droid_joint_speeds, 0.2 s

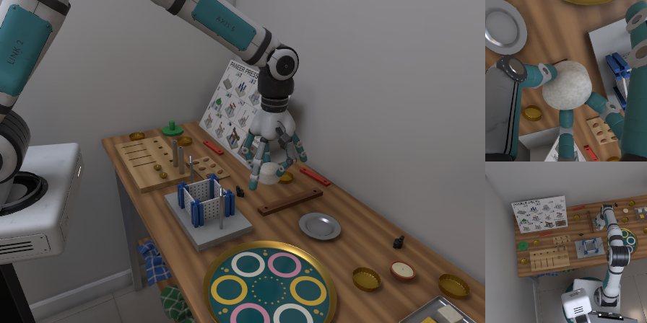R joints -5 25 98 0 56 -115, 608 46 995, 1 0 -100, -49 87 -1, 46, tips 0 -30 146, 90 -29 145, 19 26 146, -18 25 146, -93 -30 144. Torso joints 665. Base. Camera 340 -638 1416, 24 84 -49, 96 -26 3

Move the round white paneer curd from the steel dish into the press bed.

[-0.26, -0.58, 0.86, 0.00, -0.28, 0.26, 0.80, 0.000, 0.000, 0.000, 0.000, 0.000, 0.000, -0.006, -0.007, -0.002, 0.006, 0.002, -0.004, -0.001, 0.000, -0.006, 0.000, 0.000, 0.000, 0.00]
